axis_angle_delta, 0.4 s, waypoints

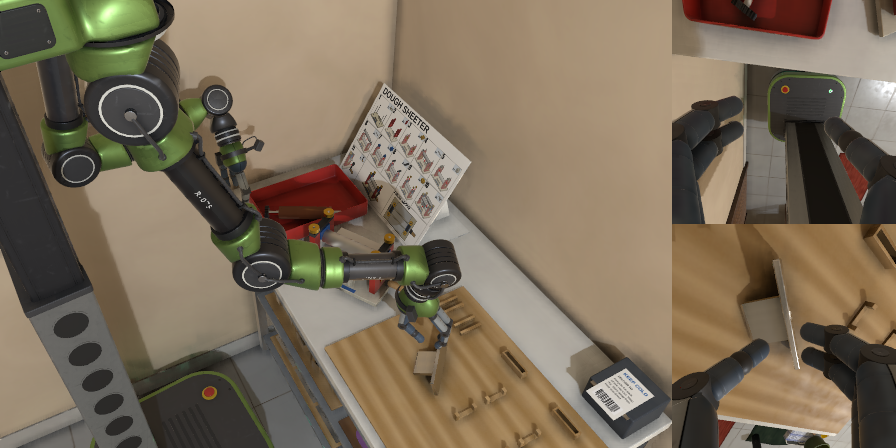R 517 -420 107, 19 -26 -95, 54 -78 32, 26, tips 0 -21 145, 12 22 146, -12 22 146. L 354 153 193, 0 -1 -100, -6 -100 1, 68, tips 0 43 145, 12 -42 146, -12 -42 146. Base. Camera -94 -996 1223, 39 61 -69, 84 -55 0

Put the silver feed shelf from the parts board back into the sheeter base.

right position: 0.2 -1.0 -1.5; rotation: -0.31 -0.12 0.94 5.3; gripper: 0.9; thumb: 0.0 1.1 -0.3; index: 0.0 -0.8 -0.2; middle: 0.0 -0.8 -0.2
left position: -0.2 0.3 0.0; rotation: 0.04 -0.02 1.00 3.3; gripper: 6.9; thumb: 0.0 -0.1 0.0; index: 0.0 0.0 0.0; middle: 0.0 0.0 0.0
base: 0.0 0.0 0.0
